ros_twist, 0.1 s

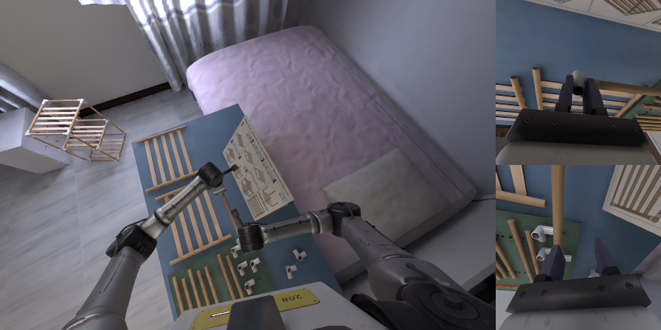R 190 -12 129, 1 0 -100, 57 -82 1, 50. L 425 92 101, -3 -2 -100, -96 -26 3, 20. Base. Camera 215 -10 875, 36 -6 -93, -17 -98 0

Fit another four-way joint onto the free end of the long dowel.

right_twist: {linear: {x: -0.201, y: -0.185, z: -0.021}, angular: {x: -0.02, y: 0.01, z: 1.12}}
right_gripper: {position: 0.050}
left_twist: {linear: {x: 0.028, y: 0.003, z: -0.001}, angular: {x: 0.00, y: 0.00, z: 0.00}}
left_gripper: {position: 0.000}
cmd_vel: {linear: {x: 0.000, y: 0.000}, angular: {z: 0.00}}
